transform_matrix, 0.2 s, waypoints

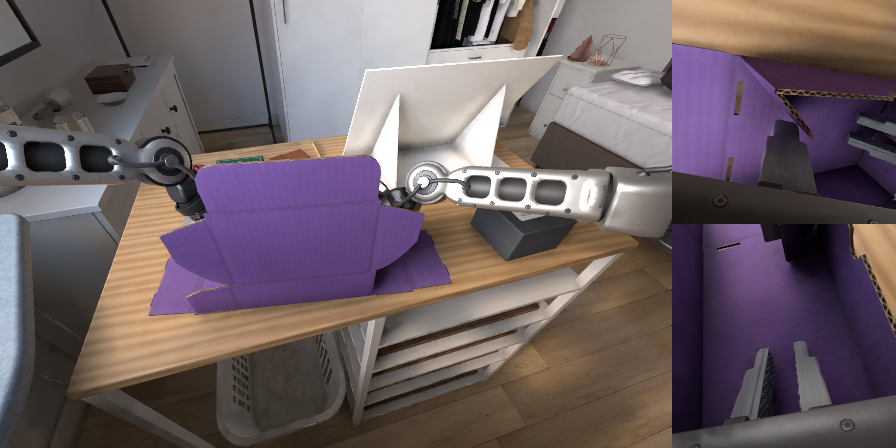R 451 -55 838, 3 70 -72, 100 -2 2, 19. L 466 73 858, -1 -46 -89, -2 -89 46, 0. Base. Head -8 44. Camera 120 -12 1240, 71 -10 -69, -14 -99 0
right matrix: 0.000 1.000 0.026 0.451 0.717 -0.018 0.696 -0.055 0.697 0.018 -0.717 0.838; gripper: 0.019
left matrix: 1.000 -0.023 -0.012 0.466 -0.026 -0.888 -0.459 0.073 0.000 0.459 -0.888 0.858; gripper: 0.000
base: 0.000 0.000 0.000
head: -0.141 0.768

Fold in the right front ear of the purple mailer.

right matrix: 0.018 1.000 0.013 0.446 0.723 -0.022 0.690 -0.055 0.690 -0.003 -0.723 0.821; gripper: 0.020
left matrix: 1.000 -0.021 -0.015 0.429 -0.026 -0.810 -0.586 0.114 0.001 0.587 -0.810 0.863
head: -0.140 0.767
